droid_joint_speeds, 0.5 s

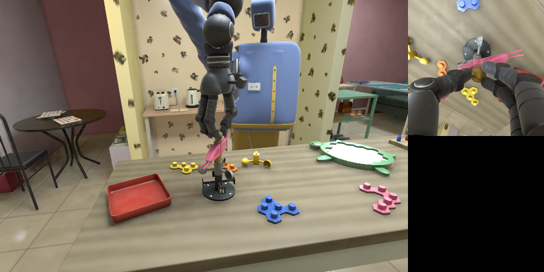R joints 144 21 -147 105 -48 39 -158, 770 -199 203, 1 0 -100, 78 -63 0, 14, tips 0 -18 175, 15 18 177, -15 20 177. Torso joints 786. Camera 1355 -154 403, -93 -14 -34, -14 99 -4

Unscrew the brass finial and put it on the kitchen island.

[-0.06, 0.08, 0.12, -0.02, -0.16, -0.04, -0.05, 0.85, 0.000, -0.052, 0.021, 0.000, 0.041, 0.014, 0.000, 0.040, 0.013, 0.001]
